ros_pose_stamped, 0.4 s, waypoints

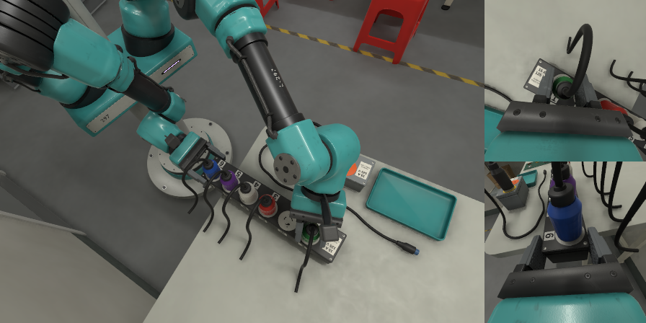R 583 -36 46, 95 19 -24, 19 -98 0, 70. L 875 6 103, 34 -53 -78, -84 -54 0, 37. Camera 904 -97 671, -40 19 -90, 68 72 -15
right_pose: {position: {x: 0.5826, y: -0.0359, z: 0.0464}, orientation: {x: -0.785, y: -0.077, z: -0.612, w: 0.059}}
right_gripper: {position: 0.0700}
left_pose: {position: {x: 0.8750, y: 0.0057, z: 0.1029}, orientation: {x: 0.826, y: -0.452, z: 0.294, w: 0.162}}
left_gripper: {position: 0.0369}

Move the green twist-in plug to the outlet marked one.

right_pose: {position: {x: 0.5823, y: -0.0360, z: 0.0465}, orientation: {x: -0.785, y: -0.078, z: -0.611, w: 0.060}}
right_gripper: {position: 0.0560}
left_pose: {position: {x: 0.8738, y: 0.0046, z: 0.1008}, orientation: {x: 0.765, y: -0.551, z: 0.271, w: 0.197}}
left_gripper: {position: 0.0271}
